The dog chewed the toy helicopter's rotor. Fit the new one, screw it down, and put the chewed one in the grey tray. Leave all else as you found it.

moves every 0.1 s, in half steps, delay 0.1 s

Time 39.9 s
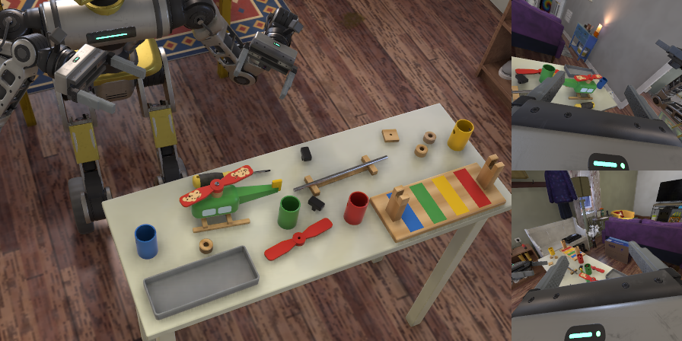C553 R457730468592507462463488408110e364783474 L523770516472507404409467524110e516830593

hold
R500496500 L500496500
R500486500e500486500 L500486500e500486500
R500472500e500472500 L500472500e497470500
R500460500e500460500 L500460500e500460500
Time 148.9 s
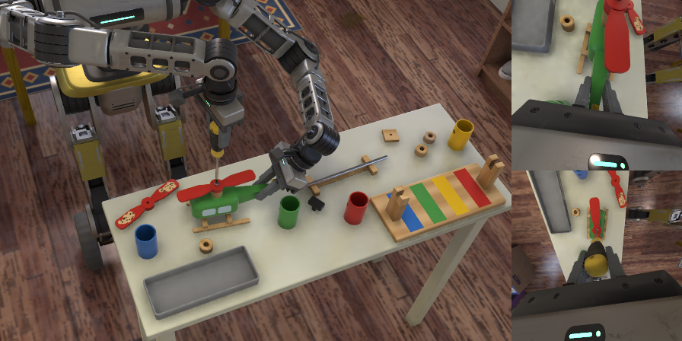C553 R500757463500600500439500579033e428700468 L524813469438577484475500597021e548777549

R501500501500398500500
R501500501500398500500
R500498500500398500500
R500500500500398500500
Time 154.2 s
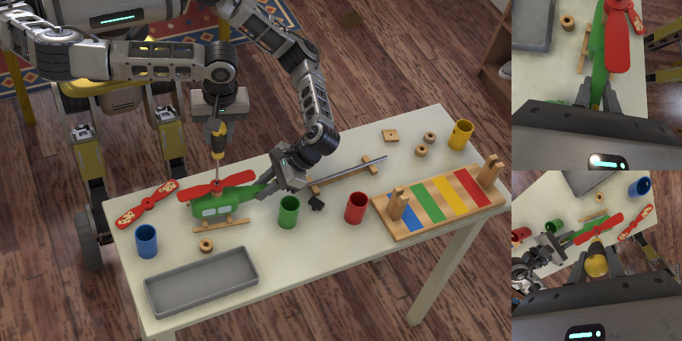C553 R500758463500600500401500489033e428706465 L524813469438577484475500597021e548777549

hold
R500504497500490500500
R501504499500478500500
R501504499500484500500
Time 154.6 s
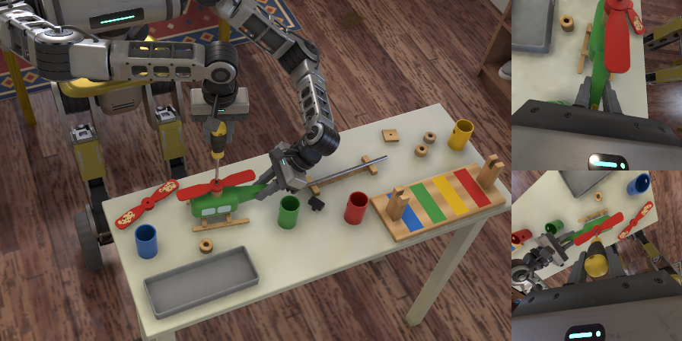C553 R500758463500600501401500487033e428706465 L524813469438577484476500597021e548777549

hold
hold
R499502501
R498498504499502499500
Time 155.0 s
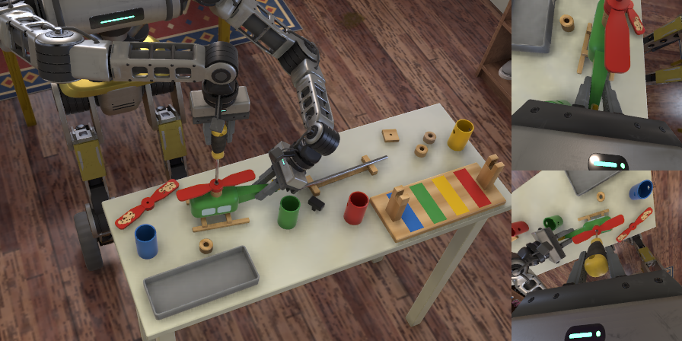C553 R500758463499600501402500480033e429706465 L524813469438577484475500597021e548777549

R498492504
R499484501500502500500
R500474500
R500470500 L500498500500500500529
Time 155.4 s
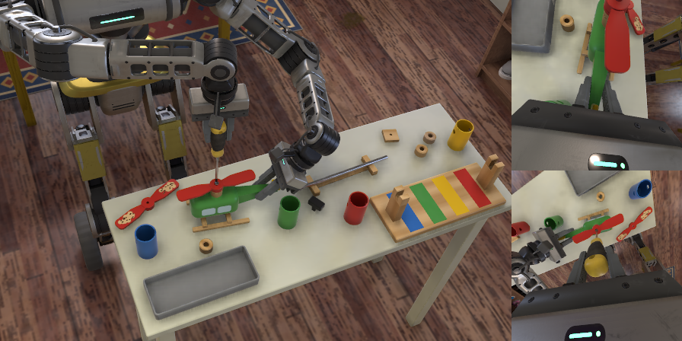C553 R500757464500600500402500481033e428705465 L524813469438577484475500597021e548777549

R500480500
hold
hold
R500496500 L503500500
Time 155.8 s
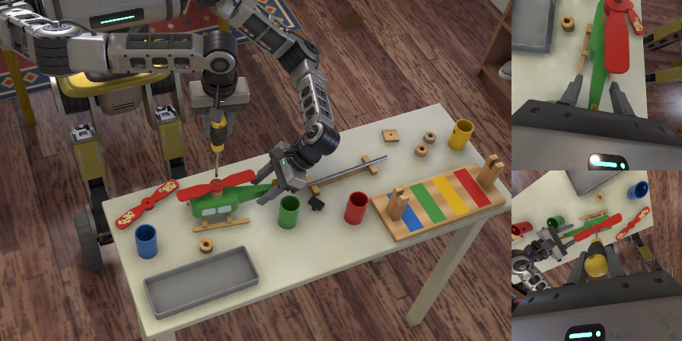C553 R500753464500600500402500481033e428704466 L524813469438577484475500597050e548777549

R500488500499498499500 L507494502
R501482501499494496500 L514484503
R500494508496488490500 L522472507
R499510517494482484500 L529462508
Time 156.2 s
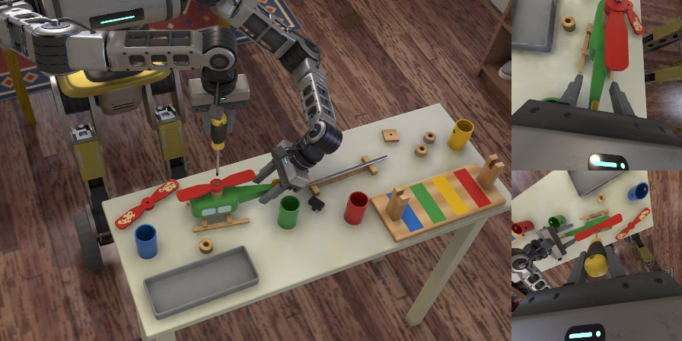C553 R500751464501600499402501479033e428703466 L525811470438577484475500597050e549776550

R496516522491476481500 L532450509
R495514527491474478500 L531442510
R493504531490474477500 L512440513502502509500
R491494532491474478500 L491440517504502516500e504494499
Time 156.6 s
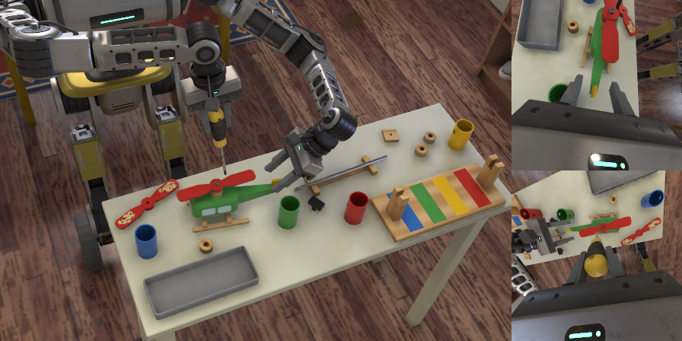C553 R500754468516599494408513462033e419701461 L532801472438577484475500597050e552771550

R490486531490474480500e459484488 L479446522503504521500e500500503
R490482531491474478500e459484491 L472452526504506526500e505492509
R489482532491474478500 L473454527504504526500e511484515
R487482531491474478500 L475454526506504524500e508488515
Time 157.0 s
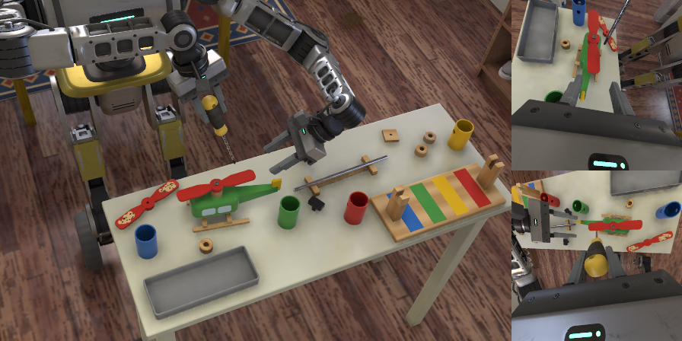C553 R498751475534594492421524444033e410698458 L528789476426567488478494597050e554770551

R490484528488474478500 L473454527504506526500
R492488527488474478500 L475454526506506527500
R492492524491474478500 L475452526506504527500
R492498521491474478500 L475452526504504526500
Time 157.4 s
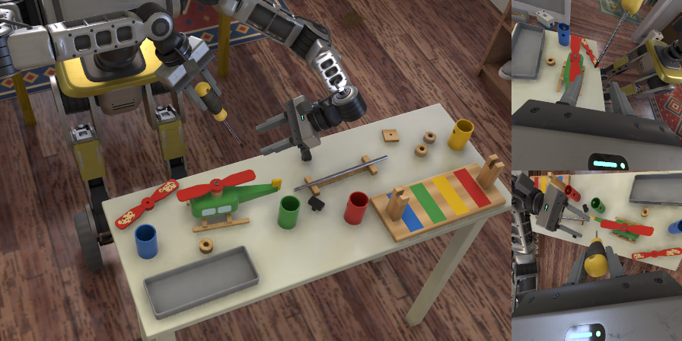C553 R495748482551586493439530427033e402698456 L523778482414551493484486598050e555768554

R493502520491474478500 L475452526504504526500
R495504518491474478500 L475454523504506526500
R497506514490474477500 L475454520504506526500
R495510513490476477500 L472456517504504526500
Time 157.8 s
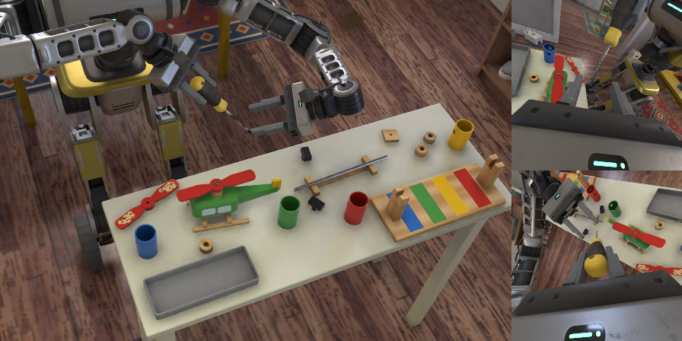C553 R494748486566575499461533414033e395702452 L517768488406534498490480597050e554769557

R495510513491476478500 L470458511504504526500
R497510514490474480500 L470462506506504524500
R495510513491476481500 L474468502505504520500
R495508510492480483500 L480474502504504516500
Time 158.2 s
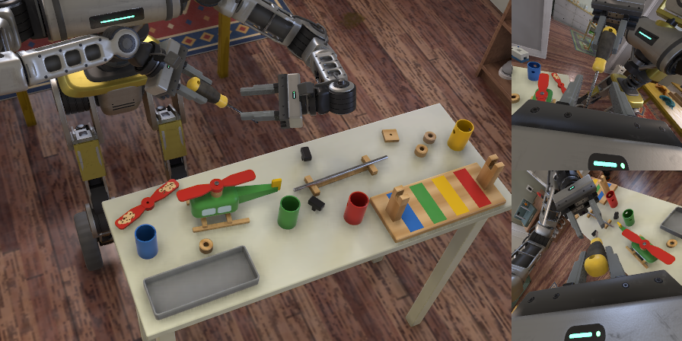C553 R493750489577564508484531406033e389709449 L511758490401515502498475597050e553771557

R495506507494486487500 L486482502501502510500
R498504504496492493500 L490490501501500507500
hold
L500498500499500501500
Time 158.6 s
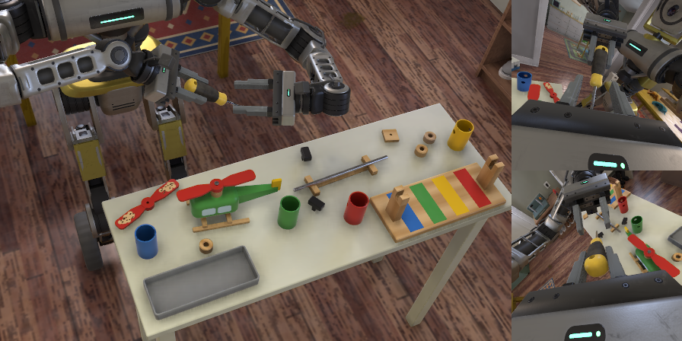C553 R492752491581556514498527404033e385715447 L507754491400506503502473596050e552773557

hold
hold
hold
L483502502501500501500
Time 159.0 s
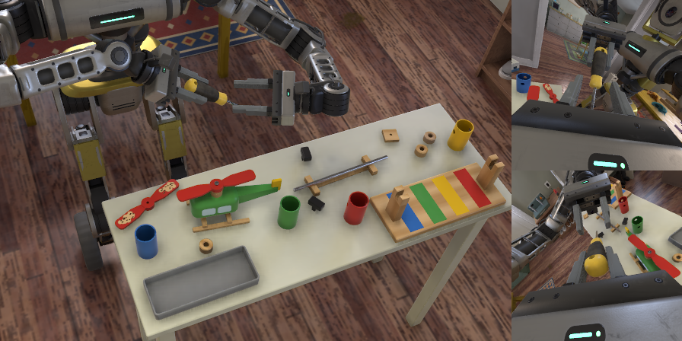C553 R492752491581557514498527404033e385715447 L507754491400506504502474596050e552773557

L467504506
L459504505
L455504504
L459502502
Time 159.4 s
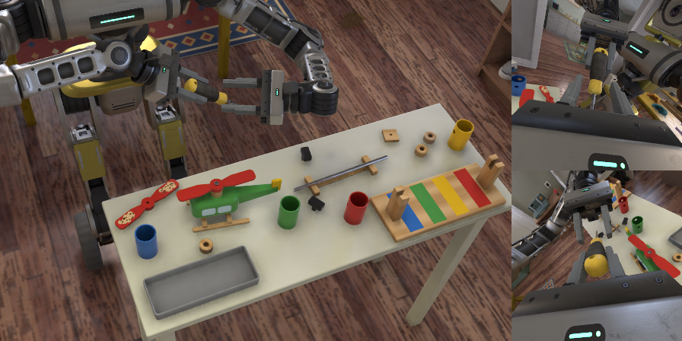C553 R492752491581557514498527404033e386715447 L500754491400505504502473596050e551775558

L469502501
L484502501
hold
hold
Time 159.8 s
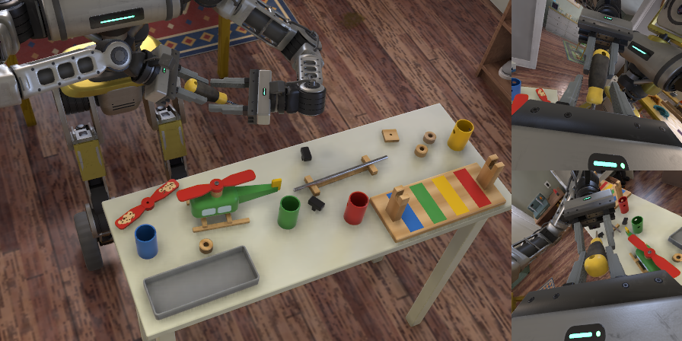C553 R492752491581557514498527404033e386715447 L495755492400505504502473596050e550776558

L500498500500500500460
L500498500500500500460
L500500500500500500460
L500500500500500500490
L500500500500500500490
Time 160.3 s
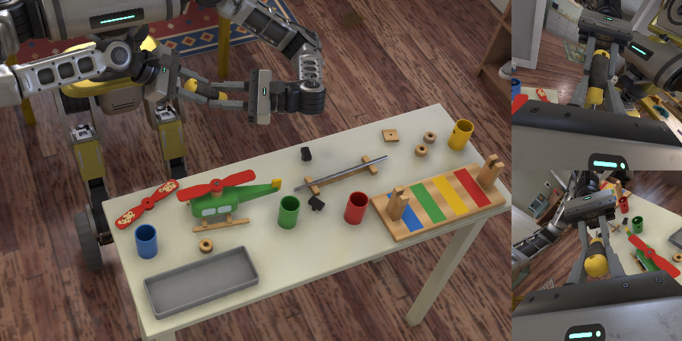C553 R492752491581557514498527404033e386715447 L495755492400505504502473596031e550776558

L500500500500500500490
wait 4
R500500500500500500527
hold
hold
hold
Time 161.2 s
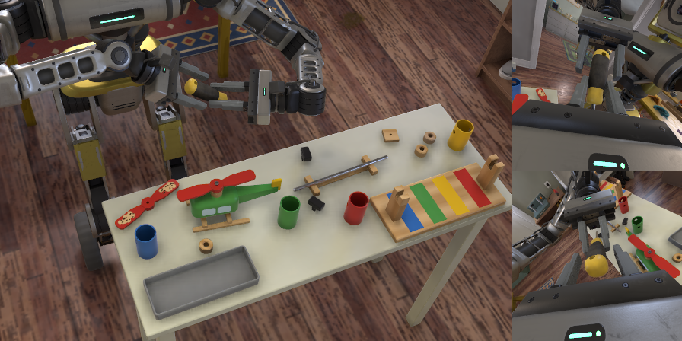C553 R492752491581557514498527404060e386715447 L495755492400505504502473596031e550776558

R492494500
R479486498e474486504
R462474494e453480508
R445464490e431476514
